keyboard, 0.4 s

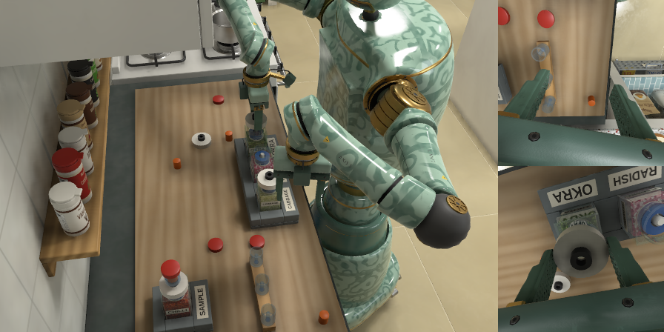R 19 871 1038, 0 100 -1, 13 -1 -99, 58. L 105 796 695, 1 100 0, 100 -1 -8, 70. Base. Camera 1037, 0 71 70, 100 0 0

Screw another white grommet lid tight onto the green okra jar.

R> f17 x5
